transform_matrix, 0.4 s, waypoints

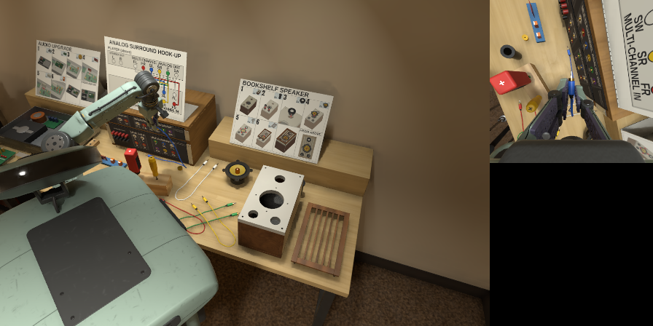R 604 -447 1090, 31 -9 -95, 24 -95 17, 11. Base. Camera -506 -9 1921, 56 -47 -68, -64 -76 1
matrix: 0.919 0.243 0.310 0.604 0.283 -0.955 -0.090 -0.447 0.274 0.171 -0.946 1.090; gripper: 0.011
base: 0.000 0.000 0.000

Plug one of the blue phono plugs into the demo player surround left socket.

matrix: 0.867 -0.143 0.477 0.629 0.085 -0.901 -0.426 -0.432 0.490 0.410 -0.769 1.214; gripper: 0.000
